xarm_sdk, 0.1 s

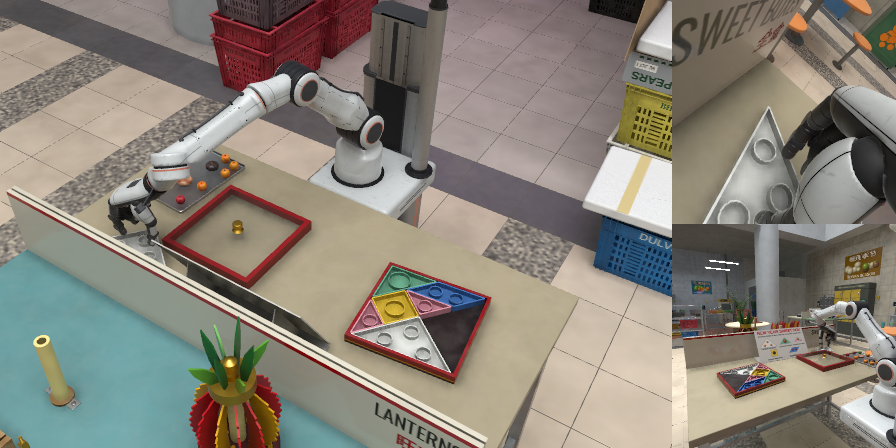R 757 -251 56, 0 0 -100, 16 -99 0, 45, tips 21 21 176, 21 112 178, 9 62 105, -14 57 94, -31 55 84. Base. Camera 1650 963 1348, -63 -41 -66, -56 83 2
arm.set_servo_cartesian([757.3, -251.0, 56.0, -179.9, 0.1, 9.0])
arm.set_gripper_position(278)
arm.move_thumb(21.3, 20.8, 176.5)
arm.move_index(20.8, 111.6, 178.0)
arm.move_middle(8.7, 61.6, 105.4)
arm.move_ring(-13.8, 57.0, 93.5)
arm.move_little(-30.6, 55.3, 84.4)
base.move(0.0, 0.0, 0.0)

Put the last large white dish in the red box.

arm.set_servo_cartesian([767.7, -251.0, 49.3, -179.9, 0.1, 9.1])
arm.set_gripper_position(279)
arm.move_thumb(21.4, 20.9, 176.5)
arm.move_index(20.7, 111.5, 178.0)
arm.move_middle(8.6, 62.4, 105.4)
arm.move_ring(-13.9, 56.9, 93.5)
arm.move_little(-30.3, 55.3, 84.4)
base.move(0.1, 0.0, 0.0)
